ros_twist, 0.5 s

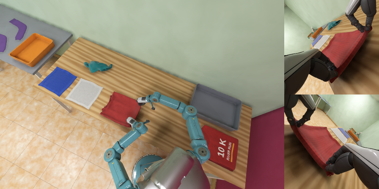R 640 -130 79, 4 5 -100, 65 76 6, 0, tips 15 36 126, 22 50 126, 4 51 126. L 523 25 78, 5 2 -100, -93 -37 -6, 1, tips 15 -36 124, 21 -51 126, 5 -52 126. Base. Camera 243 175 1296, 35 -27 -90, -47 -88 8

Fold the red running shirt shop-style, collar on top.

right_twist: {linear: {x: 0.003, y: 0.003, z: 0.042}, angular: {x: -0.08, y: 0.07, z: -0.02}}
right_gripper: {position: 0.000}
right_thumb: {thumb_x: 0.000, thumb_y: 0.000, thumb_z: 0.000}
right_index: {index_x: 0.000, index_y: 0.000, index_z: 0.000}
right_middle: {middle_x: 0.000, middle_y: 0.000, middle_z: 0.000}
left_twist: {linear: {x: 0.002, y: 0.002, z: 0.042}, angular: {x: -0.04, y: 0.08, z: -0.01}}
left_gripper: {position: 0.000}
left_thumb: {thumb_x: 0.000, thumb_y: 0.000, thumb_z: 0.000}
left_index: {index_x: 0.000, index_y: 0.000, index_z: 0.000}
left_middle: {middle_x: 0.000, middle_y: 0.000, middle_z: 0.000}
cmd_vel: {linear: {x: 0.000, y: 0.000}, angular: {z: 0.000}}
